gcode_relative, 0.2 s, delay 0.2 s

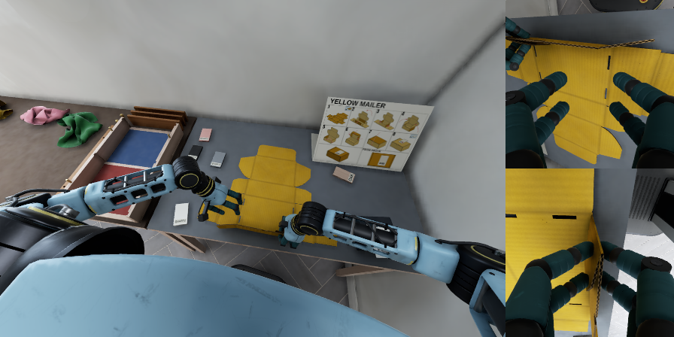R 311 -48 862, 2 17 -99, -99 -11 -3, 0, tips 19 -2 128, 19 13 128, -19 13 129, -19 -7 125. L 320 160 948, 5 -42 -90, -9 90 -43, 46, tips 19 31 131, 19 -31 131, -19 -31 131, -19 31 131. Base. Camera 120 21 1547, 52 15 -84, 28 -96 0

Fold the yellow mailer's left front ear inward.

T1 G91 G1 X-0.3 Y-0.5 Z-0.7
T2 G91 G1 X-0.7 Y-1.0 Z0.8 A0.0 B0.0 C0.0 S45.8
